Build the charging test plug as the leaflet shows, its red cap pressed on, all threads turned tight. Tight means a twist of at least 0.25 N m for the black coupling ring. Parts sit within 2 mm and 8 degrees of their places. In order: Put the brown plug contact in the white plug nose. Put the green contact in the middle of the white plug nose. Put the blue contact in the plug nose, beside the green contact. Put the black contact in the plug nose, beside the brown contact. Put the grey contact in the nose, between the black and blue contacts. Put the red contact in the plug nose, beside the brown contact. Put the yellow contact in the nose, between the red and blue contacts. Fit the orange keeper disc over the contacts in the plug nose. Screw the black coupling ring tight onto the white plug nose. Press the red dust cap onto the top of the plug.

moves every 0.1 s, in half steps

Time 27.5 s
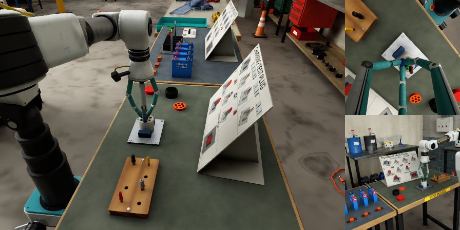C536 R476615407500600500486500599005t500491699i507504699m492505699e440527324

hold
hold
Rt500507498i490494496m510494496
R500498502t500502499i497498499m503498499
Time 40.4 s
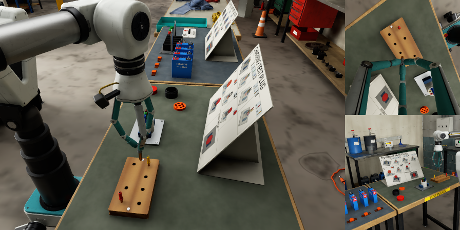C536 R478599359500600500461500592005t500490699i508505699m493504699e411528297

R484484641
R482490641
R482492643
R482492643e568470573
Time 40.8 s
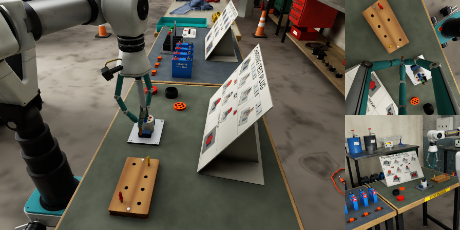C536 R475597382500600499461501592005t500490699i508505699m493504699e423522308

R482494641e566468581
R485496640i488490494m512492495
R486512619
R490536586
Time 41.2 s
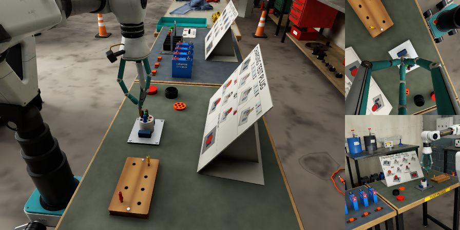C536 R473597404500600499461501592005t500490699i508504699m494504699e434517322

R493550548
R496548522
R495536507
R497518504
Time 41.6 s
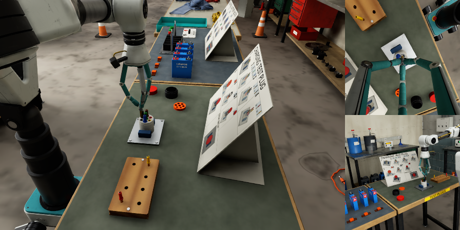C536 R473605410500600500461500592005t500490699i508504699m494504699e438520326

R497508504500498498500
hold
hold
R498498502
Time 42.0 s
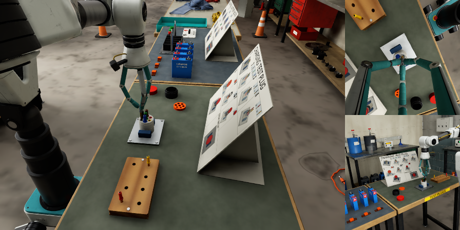C536 R472606410500600500460500592005t500490699i508504699m494504699e439521326

hold
R498500502
R497504504e498496500
R497508504
R497510504
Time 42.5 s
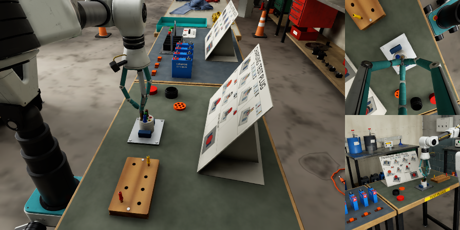C536 R472607410500600500460500592005t500490699i508504699m494504699e439520326

R497512504
R497514504
R499514504
R500512502
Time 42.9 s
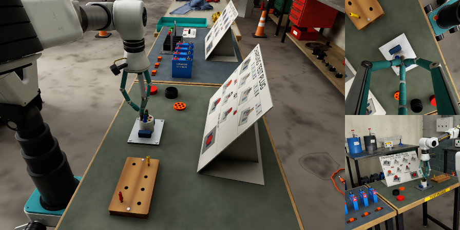C536 R472610410500600500460500592005t500490699i508504699m494504699e439521326

R500512502
R498512502i488490494m511492495
R498514502
R498514502
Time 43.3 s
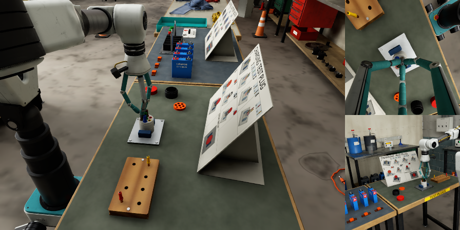C536 R472612410500600500460500592005t500490699i508504699m493504699e440523326

R500514502
R499514504
R499514504
R499512504
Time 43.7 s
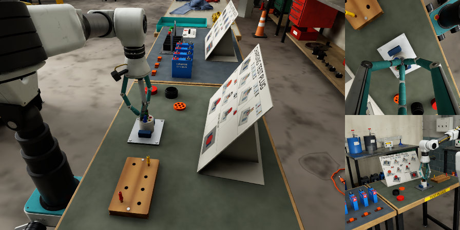C536 R472614410500600500460500592005t500490699i508504699m493503699e440524326

R500498502
Rm511495496
hold
hold
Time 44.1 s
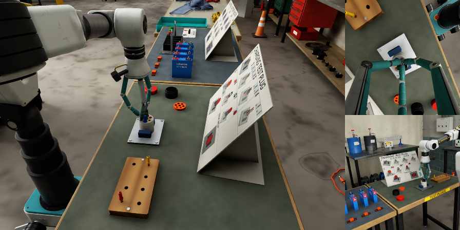C536 R472614410500600500460500592005t500490699i508504699m493503699e440524326

hold
hold
hold
R499496504t500505498i494495497m505497498
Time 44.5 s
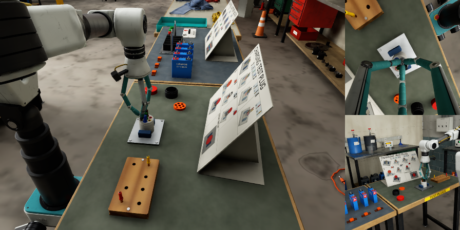C536 R472614410500600500460500592005t500490699i508504699m493503699e440524326

R499494504t500501500i500500501m500499500
R499490504t500499500i501500500m499500500
R500484502
R498474498t500499500i500500499m499501500
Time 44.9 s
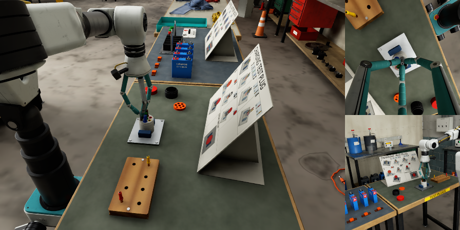C536 R472612410500600500460500592009t500488699i510505700m492504699e440523326

R498466487t500499500m499501500
R495472460i501500500
R492482431
R490494401i501501500m498502500e438514417
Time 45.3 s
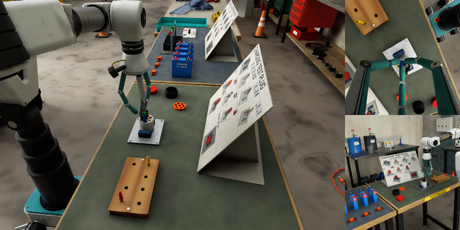C536 R472608403501600500460500592011t500487699i511505699m491505699e436523321

R487502380e423520407
R487506370i501501500m498502500e414528403
R486510365500500502500t500499500e406532404
R486510365e406536414
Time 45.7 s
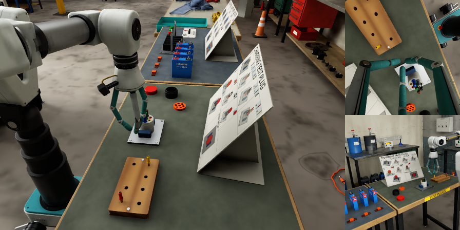C536 R470610381500600501460499592014t500487699i512506699m489507699e423526306

R486508363e401536419
R486508365e400536427
R486508365
R486510365
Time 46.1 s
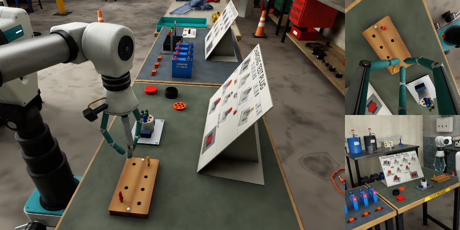C536 R468611359500600501460499592014t500486699i512507699m488507699e407532294

R487508370498502500500
R489508384
R491510405
R493516436
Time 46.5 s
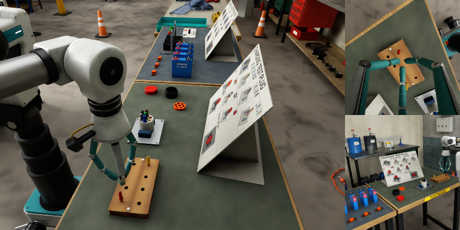C536 R467613340500600501461499592014t500486699i512507699m488507699e393538287

R494520464
R497516485
hold
hold
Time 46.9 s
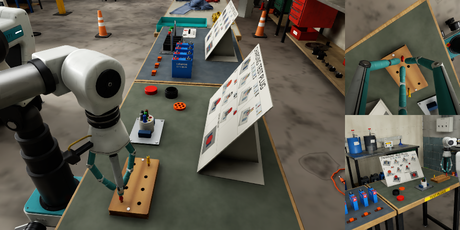C536 R467616336500600500461500592014t500486699i512507699m488507699e391541285

hold
hold
R498512502e496500499
R498524502
R498528502
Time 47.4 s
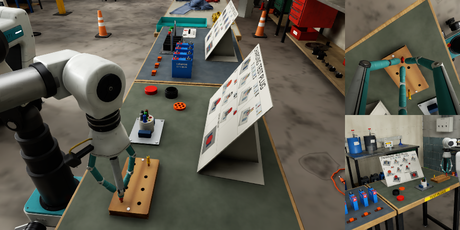C536 R467618336500600500461500592014t500486699i512507699m488507699e391541285

R498522502t500502500i498499500m502499500
R498514502t500504500i496498500m504498500
R498506502i496498500m504498500
R498502502t500504500i496498500m504497500
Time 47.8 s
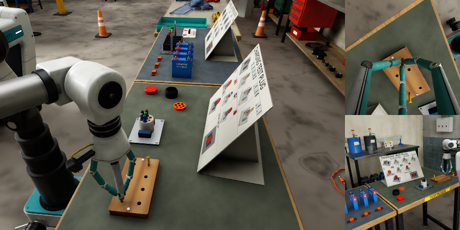C536 R466621336500600500461500592007t500490699i508505699m492505699e391541285

Rt500504500i496498500m504497500
Rt500501500i497499499m502498499
Rt500504498i492495496m508496496
Rt500509496i487492494m513493494
Rt500510496m513493494
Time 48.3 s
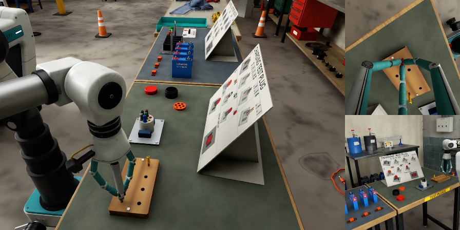C536 R466621336500600500461500592003t500491699i507504699m493504699e391542285

R500490502
R498476502
R499456504500498498500m512492495
R497432504
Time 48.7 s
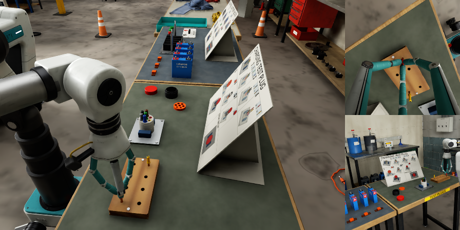C536 R466619336500600500461500592003t500491699i507504699m494504699e390541285

R501412516
R503396537e520456514
R510402569
R514424602
